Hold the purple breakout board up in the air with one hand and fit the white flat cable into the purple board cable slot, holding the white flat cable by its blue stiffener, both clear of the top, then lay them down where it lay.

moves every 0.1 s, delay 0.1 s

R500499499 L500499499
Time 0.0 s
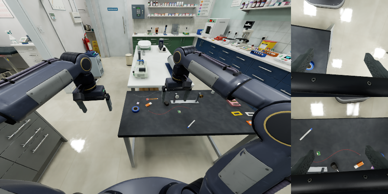C540 R539589347500600500400500491110e570540276 L442590331500600500400500491110e423539256

R500497499 L500497499
R500492499e500492500 L500492499e500492500
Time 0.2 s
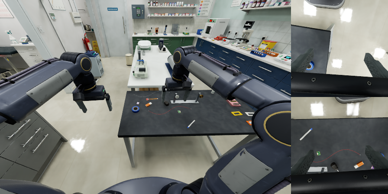C540 R539589347500600500400500491110e570540276 L442590331500600500400500491110e423539256

R500485499e500484500 L500485499e500484500
R500478499e500479500 L500478499e500479500
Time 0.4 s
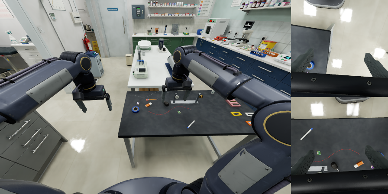C540 R539588347500600500400500491110e570540276 L442589331500600500400500491110e423539256

R500474499e499479501 L500474499e500479501
R500473499e499479501 L501473499e500478501
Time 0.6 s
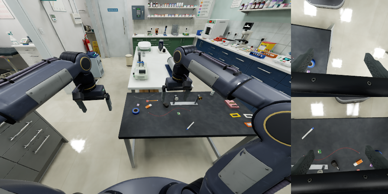C540 R539588347500600500400500491110e570541276 L442589331500600500400500491110e423540256

R500476499e500479501 L500476499e500479501
R500479499e500479500 L500479499e500479500
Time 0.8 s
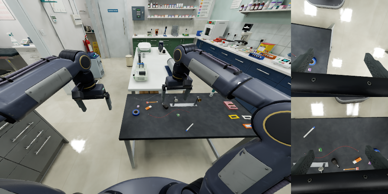C540 R539587347500600500400500491110e570541277 L443588331500600500400500491110e423540256

R500479499e500479500 L500479499e500479500
R500478498e500479500 L500478498e500479500
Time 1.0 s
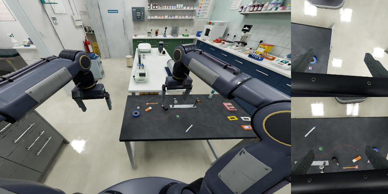C540 R538587348500600500400500491110e570541277 L442588331500600500400500491110e423540256

R501480498e500480500 L500479498e500479500
R500480499e500480500 L500480499e500479500
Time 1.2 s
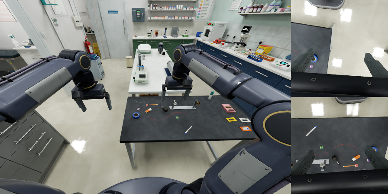C540 R539587347500600500400500491110e570541277 L442588331500600500400500491110e423540256

R500482499e500480500 L500482499e500479500
R500486499e501480500 L500486499e500480500
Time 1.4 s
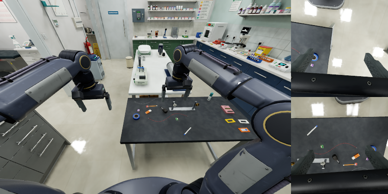C540 R538587347500600500400500491110e570541277 L442588331500600500400500491110e423540256

R500493499
hold
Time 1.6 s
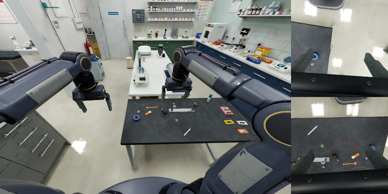C539 R539589347500600500400500491110e570541276 L442590331500600500400500491110e423540256

hold
hold
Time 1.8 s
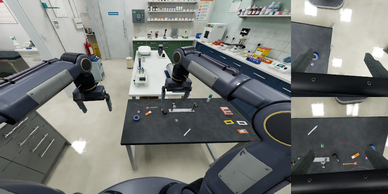C540 R539589347500600500400500491110e570540276 L442590331500600500400500491110e423539255

hold
hold
B502494495
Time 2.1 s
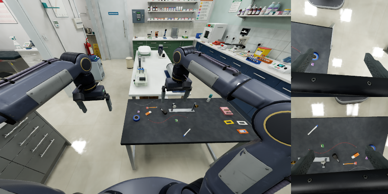C540 R538589347500600500400500491110e570540276 L442590331500600500400500491110e423539255

B505482486
B508467477
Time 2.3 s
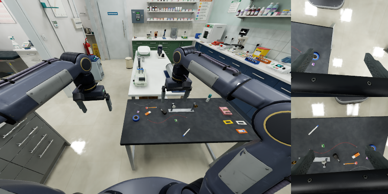C539 R539589348500600500400500491110e570540277 L443590331500600500400500491110e423539255

B511455468
B513447461
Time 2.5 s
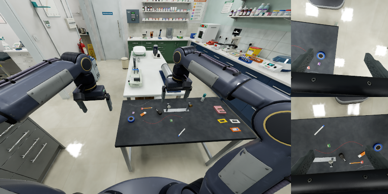C539 R539589348500600500400500491110e569540277 L443590331500600500400500491110e421539254

B514442457
B514442458
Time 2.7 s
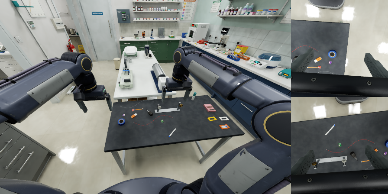C540 R539589348500600500400500491110e567540276 L443590331500600500400500491110e419539253

B514445459
B512450463
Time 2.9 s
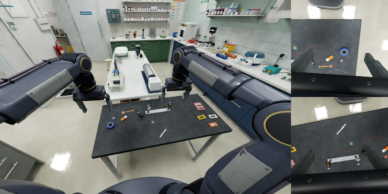C540 R538589347500600500400500491110e566540276 L442590331500600500400500491110e419539253

B510459470
B507472480
